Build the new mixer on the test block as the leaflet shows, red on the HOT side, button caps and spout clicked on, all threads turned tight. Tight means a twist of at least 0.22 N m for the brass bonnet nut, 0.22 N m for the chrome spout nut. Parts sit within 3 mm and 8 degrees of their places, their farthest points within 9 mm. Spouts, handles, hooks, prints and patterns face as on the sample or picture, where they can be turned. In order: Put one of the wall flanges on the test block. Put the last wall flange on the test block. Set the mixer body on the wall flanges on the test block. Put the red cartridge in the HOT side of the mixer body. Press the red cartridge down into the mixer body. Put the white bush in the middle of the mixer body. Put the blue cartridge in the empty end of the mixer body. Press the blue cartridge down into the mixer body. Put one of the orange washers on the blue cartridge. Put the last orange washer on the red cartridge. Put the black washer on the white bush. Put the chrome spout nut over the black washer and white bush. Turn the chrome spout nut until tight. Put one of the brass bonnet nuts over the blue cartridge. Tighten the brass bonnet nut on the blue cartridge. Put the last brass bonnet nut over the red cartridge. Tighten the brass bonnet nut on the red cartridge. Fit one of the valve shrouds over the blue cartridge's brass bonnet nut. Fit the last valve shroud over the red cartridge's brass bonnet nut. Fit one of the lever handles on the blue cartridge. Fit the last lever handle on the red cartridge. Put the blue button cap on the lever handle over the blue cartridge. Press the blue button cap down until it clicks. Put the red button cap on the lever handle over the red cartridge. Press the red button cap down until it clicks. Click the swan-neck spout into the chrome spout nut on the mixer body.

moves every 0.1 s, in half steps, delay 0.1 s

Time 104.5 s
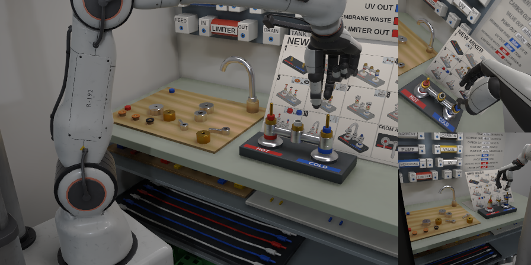C525 R569597508501600504545496589038t521537676i534596678m509596678r486557594l470556585e458524448

R409498550500492500500
R406498554500492500500
R406498554498492501500
R408498553499494503500
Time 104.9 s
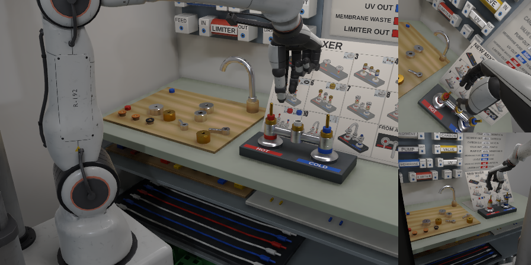C525 R549597519502600502540497592038t521537676i534596678m509596678r486557594l470556585e445523444

R409498555501494502500
R406500554501492502500
R408498553501492502500
R410498552501492502500
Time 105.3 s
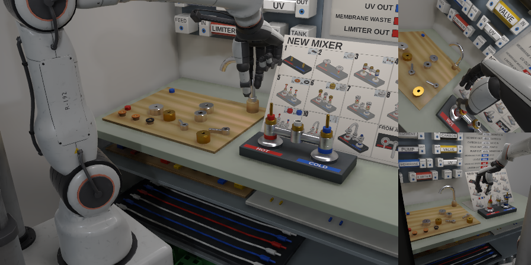C525 R529597531501600502536498593038t521537676i534596678m509596678r486557594l470556585e436523439

R408498553501492502500
R408500553503492501500
R408500553503492501500
R406498554501492502500
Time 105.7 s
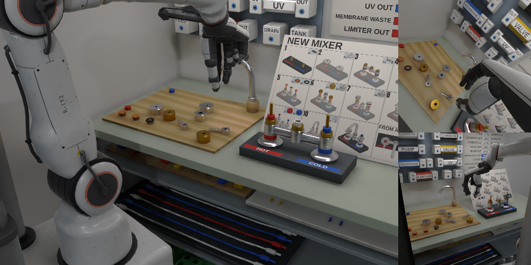C525 R508597543502600502530498595038t521537676i534596678m509596678r486557594l470556585e433524433

R411498554501494502500
R409498555502494504500
R410498552502492504500
R408500553501492502500
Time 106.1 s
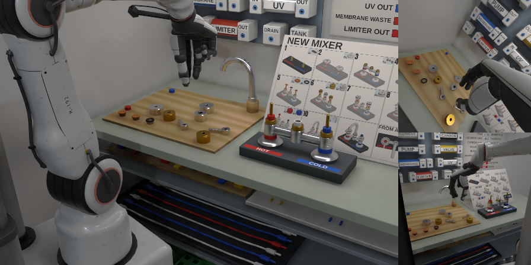C525 R488597555501600501525499597038t521537676i534596678m509596678r486557594l470556585e436524430

R411502554501492502500
R411506554503492501500
R410516552501492502500
R413528550502494504500
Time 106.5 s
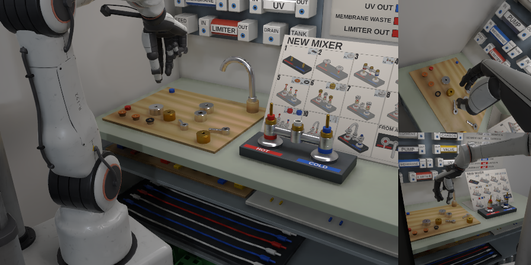C525 R468599567502600501520499598038t521537676i534596678m509596678r486557594l470556585e440523433

R421542548502494504500
R431560541503494501500
R443574533503494501500
R460580522
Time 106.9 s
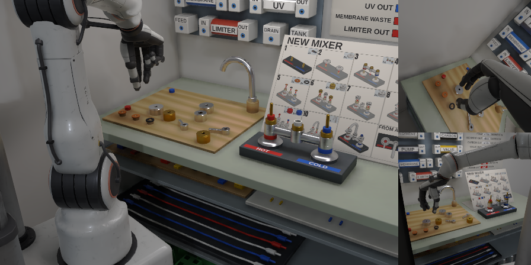C525 R452611577502600501516499599038t521537676i534596678m509596678r486557594l470556585e443523442

R478578513
R491568504
R498554501
R502534499501500502500
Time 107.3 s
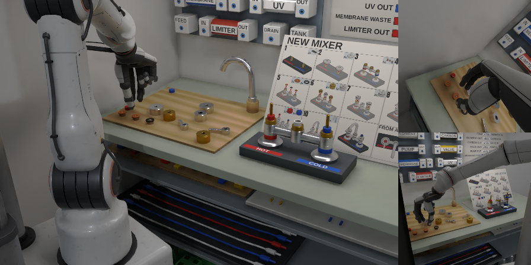C525 R449626579501600501515499599038t521537676i534596678m509596678r486557594l470556585e443523449

R502518499
R503508496
R503504496
hold
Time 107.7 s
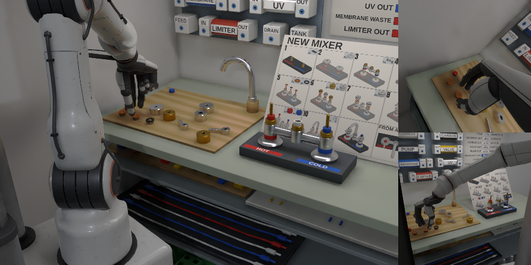C525 R449629579501600501515499599038t521537676i534596678m509596678r486557594l470556585e443523450

hold
hold
hold
hold
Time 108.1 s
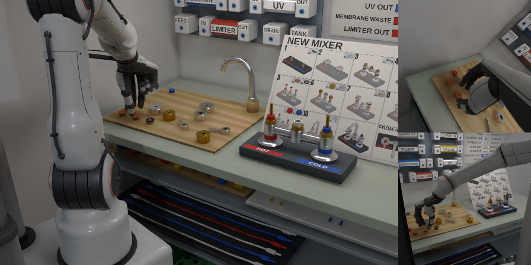C525 R449629579501600501515499599038t521537676i534596678m509596678r486557594l470556585e443523450

R502498499
R504498498
hold
hold
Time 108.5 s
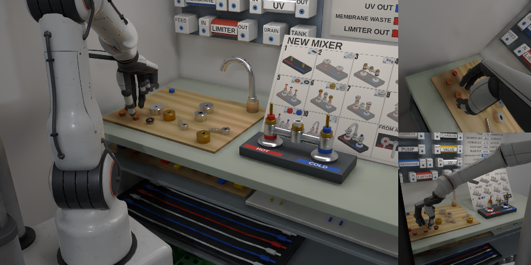C525 R449629579501600501515499599038t521537676i534596678m509596678r486557594l470556585e443523450

hold
R499506498
R499514498
R501524497
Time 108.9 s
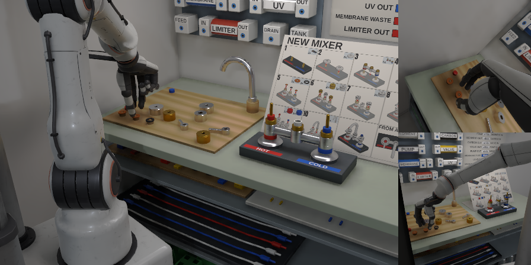C525 R449631579501600501515499599038t521537676i534596678m509596678r486557594l470556585e443523451

R503526496
R501522497
R501512497
R501504497
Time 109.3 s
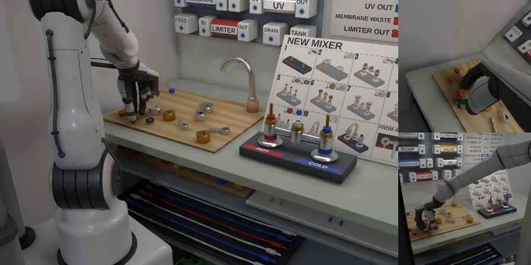C525 R449636579500600501515499599038t521537676i534596678m509596678r486557594l470556585e444523453

hold
R502502499
hold
hold
